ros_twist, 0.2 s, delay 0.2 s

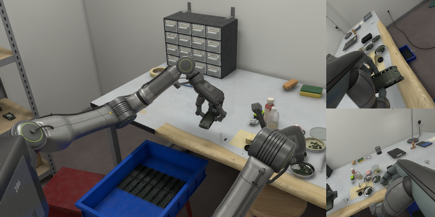R 804 135 266, -17 76 -63, 98 18 -4, 37, tips 18 17 148, 18 93 149, 7 52 88, -12 48 79, -26 47 71. L 720 539 91, -1 1 -100, -79 61 1, 21, tips 20 -28 128, 20 -82 129, 8 -52 76, -11 -49 68, -26 -49 61. Camera 500 -600 837, 3 86 -51, 99 -8 -8

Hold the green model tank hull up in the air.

right_twist: {linear: {x: 0.054, y: 0.067, z: -0.161}, angular: {x: 0.49, y: 0.06, z: 0.10}}
right_gripper: {position: 0.037}
right_thumb: {thumb_x: 0.000, thumb_y: 0.000, thumb_z: 0.000}
right_index: {index_x: 0.000, index_y: 0.000, index_z: 0.000}
right_middle: {middle_x: 0.000, middle_y: 0.000, middle_z: 0.000}
right_ring: {ring_x: 0.000, ring_y: 0.000, ring_z: 0.000}
right_little: {little_x: 0.000, little_y: 0.000, little_z: 0.000}
left_twist: {linear: {x: 0.089, y: -0.198, z: 0.020}, angular: {x: -0.02, y: 0.02, z: 0.69}}
left_gripper: {position: 0.007}
left_thumb: {thumb_x: 0.000, thumb_y: 0.000, thumb_z: 0.000}
left_index: {index_x: 0.000, index_y: 0.000, index_z: 0.000}
left_middle: {middle_x: 0.000, middle_y: -0.004, middle_z: -0.005}
left_ring: {ring_x: 0.002, ring_y: -0.008, ring_z: -0.004}
left_little: {little_x: 0.000, little_y: 0.000, little_z: 0.000}
